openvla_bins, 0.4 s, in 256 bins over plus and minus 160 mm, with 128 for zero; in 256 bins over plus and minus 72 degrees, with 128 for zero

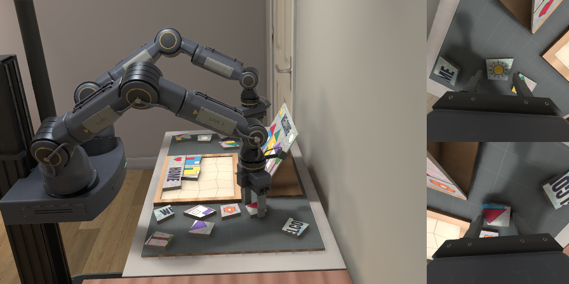R 115 182 1256, 6 92 39, 42 34 -84, 66. L 142 -25 1681, 6 91 40, -85 25 -45, 68. Base. Camera 697, -6 -92 -39

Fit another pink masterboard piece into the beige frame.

128 128 128 127 128 128 146 128 128 128 128 128 128 157 128 128 128
